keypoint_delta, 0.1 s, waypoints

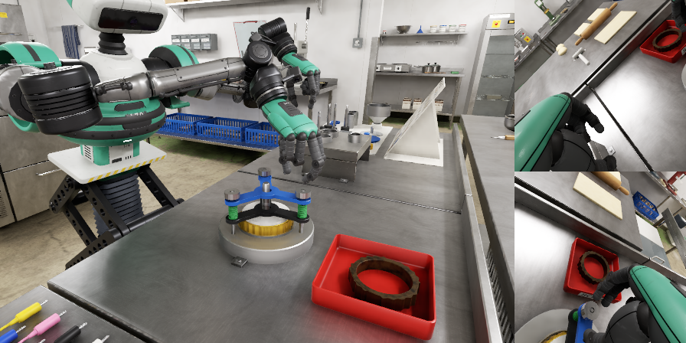R 78 213 575, 0 100 1, 69 0 -72, 38, tips 15 20 124, 24 74 125, 6 73 125, -10 40 64, -21 39 58. L 123 131 883, 5 100 -5, -77 7 63, 20, tips 15 -23 124, 15 -71 126, 6 -44 74, -10 -41 66, -22 -39 59. Base. Camera 369, 0 35 94, 100 0 0

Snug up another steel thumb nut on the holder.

R480500530494500485506500515t500500500i500499500m500500500r500500501l501499502 L501501500500499498494500504t500499500i499500500m500500500r500500499l500500499 B500500501
